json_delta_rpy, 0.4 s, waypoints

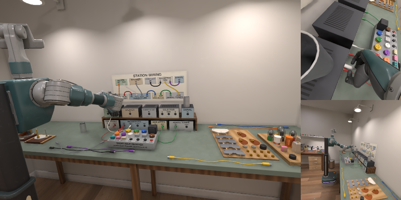R 665 -98 140, 35 29 -89, -6 -94 -33, 11, tips 17 28 107, 18 66 108, 6 44 74, -10 41 64, -21 39 58. Base. Camera -470 -698 529, 96 21 -21, 20 -98 -6

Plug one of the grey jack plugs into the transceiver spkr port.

{"arm": {"position": {"x": -20.5, "y": 13.3, "z": 18.7}, "grip": 0.13, "thumb": {"thumb_x": 0.1, "thumb_y": -0.5, "thumb_z": -0.1}, "index": {"index_x": -0.6, "index_y": 0.7, "index_z": -0.2}, "middle": {"middle_x": 0.0, "middle_y": 0.1, "middle_z": -0.6}, "ring": {"ring_x": 0.0, "ring_y": -1.0, "ring_z": 1.6}, "little": {"little_x": 0.0, "little_y": 0.0, "little_z": 1.7}}, "base": {"forward": -0.2, "left": 0.0, "turn_left": 0.0}}
